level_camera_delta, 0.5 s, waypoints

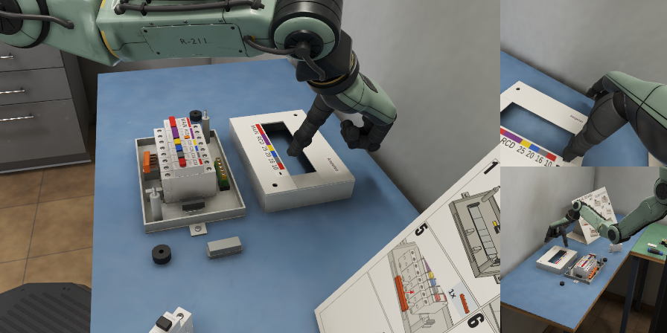R 149 365 538, -12 97 20, 95 6 30, 82, tips 19 -13 147, 20 123 149, 8 53 90, -14 48 80. Base. Camera 451, 2 61 79, 100 -3 0

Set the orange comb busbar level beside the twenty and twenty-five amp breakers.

R499430500500500500501t500501500i500502500m500500500r500500500
